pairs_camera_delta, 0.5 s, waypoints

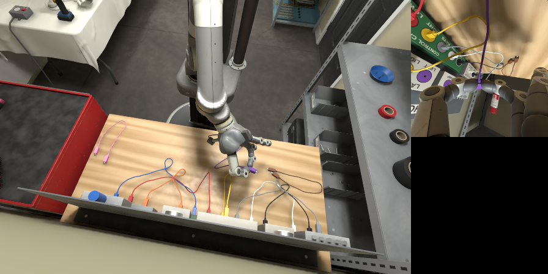R 151 110 700, 49 80 35, 53 -59 61, 6, tips 0 -16 157, 30 117 164, 0 13 159, -30 125 157. Base. Camera 1666, 3 -46 -89

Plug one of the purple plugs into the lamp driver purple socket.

position x=-10 y=+28 z=-55 rotation rx=+0.9 ry=+24.7 rz=+24.1 grip=-6 thumb thumb_x=+0 thumb_y=+21 thumb_z=-14 index index_x=+0 index_y=+2 index_z=-1 middle middle_x=+0 middle_y=-32 middle_z=-24 ring ring_x=+0 ring_y=+1 ring_z=-1 | base forward=+0 left=+0 turn_left=+0.0
